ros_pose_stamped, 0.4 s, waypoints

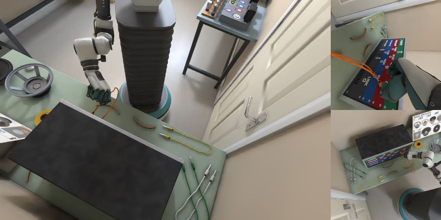R 513 -271 998, 54 -43 -72, 62 79 0, 13, tips 17 27 106, 17 67 108, 7 43 74, -10 41 66, -21 39 60. Base. Camera 892 -109 1632, -44 18 -88, 17 98 12
pose: {position: {x: 0.5127, y: -0.2711, z: 0.9978}, orientation: {x: 0.302, y: 0.877, z: -0.122, w: 0.353}}
gripper: {position: 0.0133}
thumb: {thumb_x: 0.0173, thumb_y: 0.0271, thumb_z: 0.1064}
index: {index_x: 0.0172, index_y: 0.0673, index_z: 0.1079}
middle: {middle_x: 0.0067, middle_y: 0.0435, middle_z: 0.0741}
ring: {ring_x: -0.0102, ring_y: 0.0405, ring_z: 0.0664}
little: {little_x: -0.0211, little_y: 0.0389, little_z: 0.0597}
base: {forward: 0.0000, left: 0.0000, turn_left: 0.000}

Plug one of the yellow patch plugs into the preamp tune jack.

pose: {position: {x: 0.5107, y: -0.2732, z: 0.9988}, orientation: {x: 0.302, y: 0.877, z: -0.122, w: 0.352}}
thumb: {thumb_x: 0.0174, thumb_y: 0.0272, thumb_z: 0.1064}
index: {index_x: 0.0173, index_y: 0.0677, index_z: 0.1080}
middle: {middle_x: 0.0066, middle_y: 0.0435, middle_z: 0.0743}
ring: {ring_x: -0.0102, ring_y: 0.0405, ring_z: 0.0665}
little: {little_x: -0.0214, little_y: 0.0392, little_z: 0.0590}
base: {forward: 0.0122, left: 0.0307, turn_left: 0.043}
